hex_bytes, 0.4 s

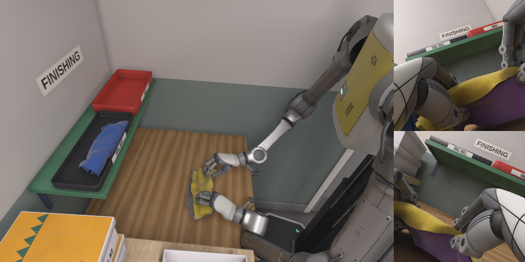R 85 808 617, -64 74 -22, -77 -64 6, 2, tips 17 41 134, 24 59 136, 6 59 135, -11 54 132. L 53 824 511, -73 53 43, 57 82 -5, 8, tips 16 -37 134, 25 -61 136, 6 -62 135, -11 -57 132. Base. Camera 885, 3 66 75, 100 -4 0

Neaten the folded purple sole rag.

7F67F682771C7707D6FFF800800800800800800800800800800800800800800800800800800FFF80080080080080080080080F802800800800800800800
